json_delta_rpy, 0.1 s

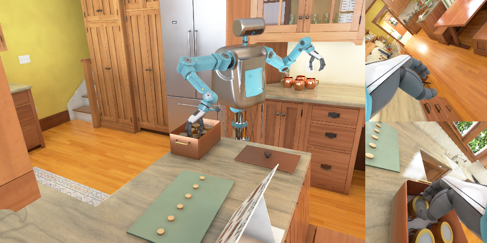R 236 -677 125, 1 -1 -100, -31 -95 1, 37, tips 14 20 124, 23 75 126, 7 70 124. L 326 476 322, 0 0 -100, -99 -15 0, 44, tips 15 -18 124, 24 -76 125, 6 -76 126. Base. Camera 1279 -1594 735, -73 58 -36, 64 77 -5

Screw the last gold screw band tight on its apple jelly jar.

{"right": {"position": {"x": 0.0, "y": 0.3, "z": -0.1}, "rotation": {"roll": 0.1, "pitch": 0.1, "yaw": -11.8}, "grip": 0.36, "index": {"index_x": 0.0, "index_y": -2.2, "index_z": -0.5}, "middle": {"middle_x": 0.7, "middle_y": -2.1, "middle_z": -0.7}}, "left": {"grip": 0.46}}
